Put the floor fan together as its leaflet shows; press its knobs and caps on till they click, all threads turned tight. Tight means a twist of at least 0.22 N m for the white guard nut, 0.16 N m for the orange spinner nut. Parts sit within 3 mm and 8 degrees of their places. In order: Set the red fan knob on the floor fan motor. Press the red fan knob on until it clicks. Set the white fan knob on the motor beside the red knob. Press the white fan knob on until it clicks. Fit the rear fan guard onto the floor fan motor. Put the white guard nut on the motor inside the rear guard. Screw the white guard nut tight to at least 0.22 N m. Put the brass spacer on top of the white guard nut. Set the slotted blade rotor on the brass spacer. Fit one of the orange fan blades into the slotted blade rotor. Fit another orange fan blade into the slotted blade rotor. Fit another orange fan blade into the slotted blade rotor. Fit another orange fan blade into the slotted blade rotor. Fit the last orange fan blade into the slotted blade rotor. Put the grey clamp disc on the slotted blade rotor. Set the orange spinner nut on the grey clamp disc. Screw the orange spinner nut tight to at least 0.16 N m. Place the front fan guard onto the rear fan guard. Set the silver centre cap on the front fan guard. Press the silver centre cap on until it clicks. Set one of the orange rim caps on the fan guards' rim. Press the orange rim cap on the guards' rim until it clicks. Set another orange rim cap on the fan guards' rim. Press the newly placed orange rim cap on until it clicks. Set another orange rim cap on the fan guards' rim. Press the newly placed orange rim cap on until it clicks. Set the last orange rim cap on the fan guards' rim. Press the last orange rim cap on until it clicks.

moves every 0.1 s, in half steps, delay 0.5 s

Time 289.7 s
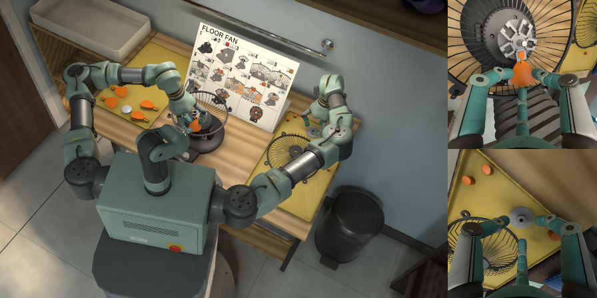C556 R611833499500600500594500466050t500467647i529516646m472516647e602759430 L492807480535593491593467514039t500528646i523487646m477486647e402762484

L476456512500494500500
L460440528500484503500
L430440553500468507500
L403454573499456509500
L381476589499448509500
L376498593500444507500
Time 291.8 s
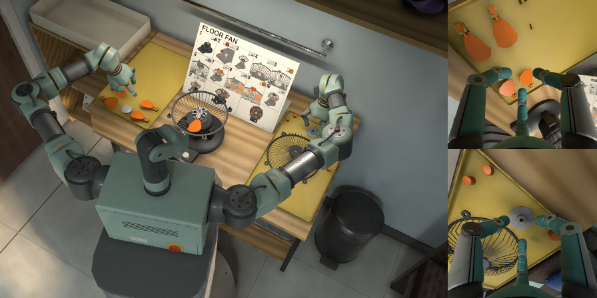C556 R611833499500600500594500466050t500467647i529516646m472516647e602759430 L426822531520595525532469590042t500529646i525486646m475486647e364767466

hold
hold
hold
hold
hold
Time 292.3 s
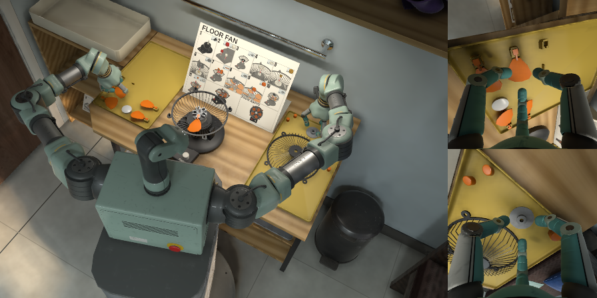C556 R611833499500600500594500466050t500467647i529516646m472516647e602759430 L414832541517593533510466593042t500529646i525486646m475486647e362773464

L501496498
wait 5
L503510492500502500500
L505522489
L505530489
L502526494500502500500
L500518497
L500510497
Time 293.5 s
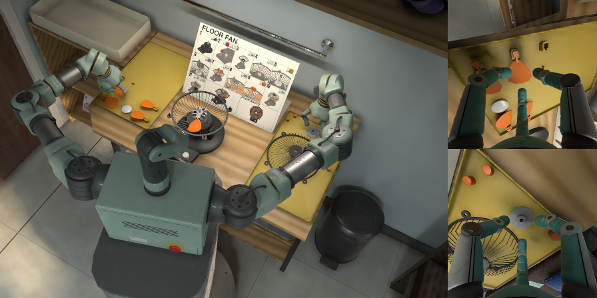C556 R611833499500600500594500466050t500467647i529516646m472516647e602759430 L414832541517593533510465593042t500529646i525486646m475486647e363773464

hold
Lt500497500i497502500m504502500
Lt500496500m504503500
L500498500502502501500t500496500i496502500m504503500
Lt500496500i500499500m500501500
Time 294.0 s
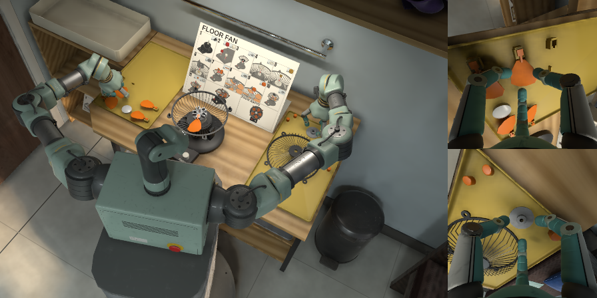C556 R611833499500600500594500466050t500467647i529516646m472516647e602759430 L415838540517593532511466593042t500529646i525486646m475486647e363776464

Lt500496499i494503498m506504498
Lt500496498i493505497m508505496
L500500497t500496498i493505497
Lt500495498i493505497m508504497
L500498497t500494498i491505497m509505497
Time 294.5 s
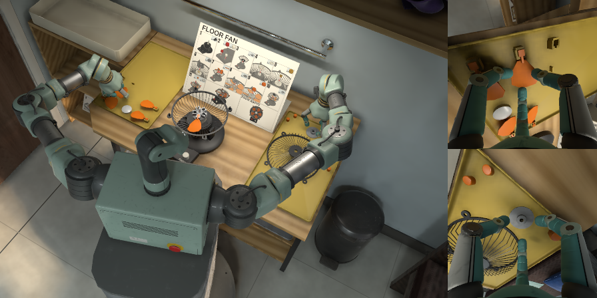C556 R611833499500600500594500466050t500467647i529516646m472516647e602759430 L415838540517593532511465593037t500526646i524487647m478487647e363776464

L500492497t500492497i490505496m510505496
L500484497i489506496m511506495
L500478500500498500500t500491497i488507495m512507495
L504470498498496499500t500490496i487507494m513507494
L527456487498490496500t500489495i486508493m514508493
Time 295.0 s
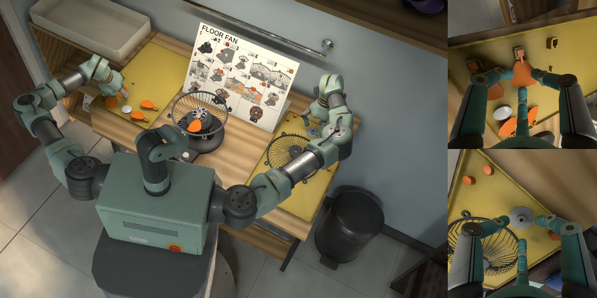C556 R611833499500600500594500466050t500467647i529516646m472516647e602759430 L415838540517593533512465593034t500525646i522488646m479489646e363776464

L556440474496482492500t500488495i485508493m515508492
L592428458494470491500t500487495i484509492m516509492
L615420450492462487500i482510492m517510491
L630418444491458486500t500486494i481510491m518511490
L633416443489456485500t500485494i480511490m519511490
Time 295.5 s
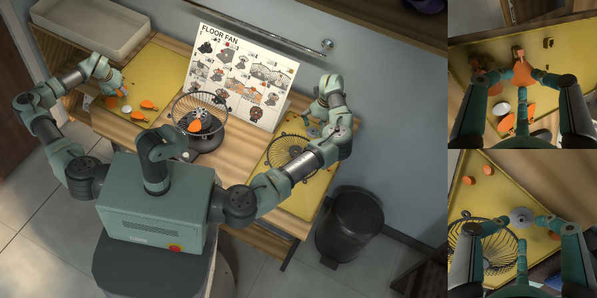C556 R611833499500600500594500466050t500467647i529516646m472516647e602759430 L415835540517593533511466593033t500525646i522488646m480489646e363775464

L633416443491456486500t500484493i479511489m520512489
L633416443491454486500t500483492i478512488m521512488
L631418442491456486500t500482492m522513487
L631418442489456485500i476513486m523513486
L634424442491456486500t500481491i475514486m524514485
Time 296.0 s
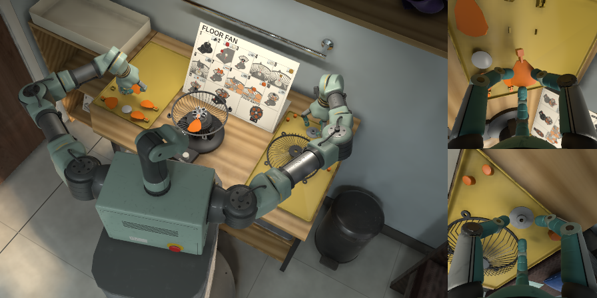C556 R611833499500600500594500466050t500467647i529516646m472516647e602759430 L437819531517593532485470594033t500525646i522488646m480488646e368770469

L637430441491454486500t500480491i474514485m525515485
L641448439491456486500t500479490i474515484m526515484
L645464437491456486500
L646480435491456486500
L639490438491458486500e640490501
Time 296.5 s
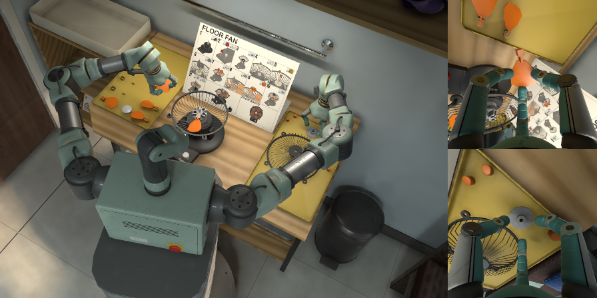C556 R611833499500600500594500466050t500467647i529516646m472516647e602759430 L466801519516594531451480585033t500525646i522488646m480488646e388762480

L600510454492464487500e597500496
L556528474495472489500
L517534490498482493500
L504524495498490496500
L500510497
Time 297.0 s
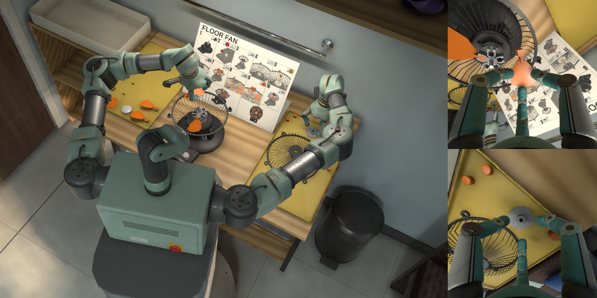C556 R612833499500600500594500466050t500467647i529516646m472516647e602759430 L498793506515594530424492564033t500525646i522488646m480488646e418755486

L500504497
hold
hold
hold
hold
